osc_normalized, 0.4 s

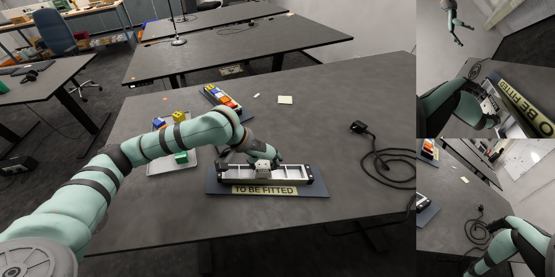R 515 -258 179, 0 0 -100, 100 0 0, 81, tips 13 -10 103, 18 89 104, 3 90 105. L 513 58 78, 11 -5 -99, -32 95 -9, 35, tips 13 -14 105, 17 -62 105, 3 -62 106. Base. Camera 231 39 500, 57 37 -73, 42 -90 -13

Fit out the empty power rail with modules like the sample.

[0.000, 0.000, 0.000, 0.000, 0.000, 0.000, -1.00, 0.000, 0.000, 0.000, 0.000, 0.000, 0.000, 0.000, 0.000, 0.000, 0.028, -0.016, -0.046, 0.061, 0.125, 0.001, 0.49, 0.000, 0.000, 0.000, 0.000, 0.000, 0.000, 0.004, 0.003, -0.011, 0.000, 0.000, 0.000]
